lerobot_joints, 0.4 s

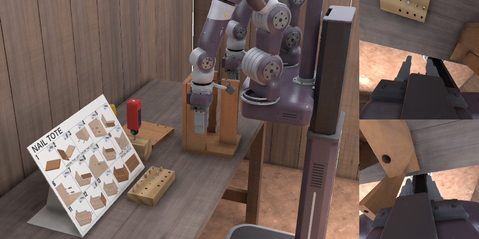R joints -44 -5 30 135 0 20 44, 214 -38 975, 1 0 -100, 1 -100 0, 39. L joints 45 -8 33 132 -1 22 -40, 211 340 976, -1 0 -100, 7 -100 0, 40. Torso joints 729. Base. Camera -247 1692 1663, 33 -84 -42, -93 -37 0
{"right_j1.pos": -44.3, "right_j2.pos": -4.6, "right_j3.pos": 29.5, "right_j4.pos": 134.7, "right_j5.pos": -0.5, "right_j6.pos": 20.0, "right_j7.pos": 44.4, "right_grip.pos": 42, "left_j1.pos": 44.5, "left_j2.pos": -7.5, "left_j3.pos": 33.1, "left_j4.pos": 132.5, "left_j5.pos": -0.9, "left_j6.pos": 22.1, "left_j7.pos": -39.8, "left_grip.pos": 43, "t1.pos": 729.2, "forward.pos": 0.0, "left.pos": 0.0, "turn_left.pos": 0.0}

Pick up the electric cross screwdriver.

{"right_j1.pos": -44.2, "right_j2.pos": -3.9, "right_j3.pos": 30.2, "right_j4.pos": 134.5, "right_j5.pos": -0.4, "right_j6.pos": 18.8, "right_j7.pos": 44.3, "right_grip.pos": 41, "left_j1.pos": 36.8, "left_j2.pos": -4.4, "left_j3.pos": 32.2, "left_j4.pos": 129.3, "left_j5.pos": -0.8, "left_j6.pos": 23.3, "left_j7.pos": -32.2, "left_grip.pos": 56, "t1.pos": 733.7, "forward.pos": 0.0, "left.pos": -0.2, "turn_left.pos": 0.0}
